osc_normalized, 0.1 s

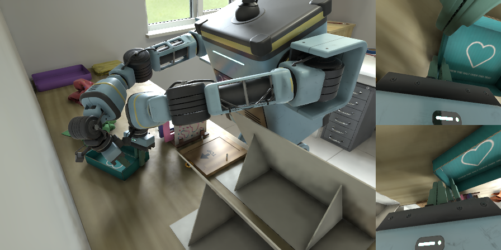R 515 -55 872, -43 -8 -90, 18 -98 0, 0. L 457 -98 820, 12 8 -99, 53 -85 0, 6. Base. Camera 594 631 1434, -36 -76 -54, -89 45 -4

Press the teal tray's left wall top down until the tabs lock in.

[-0.001, 0.000, -0.017, 0.000, 0.000, 0.000, 0.91, 0.000, 0.000, 0.000, 0.000, 0.000, 0.000, 0.87, 0.000, 0.000, 0.000]
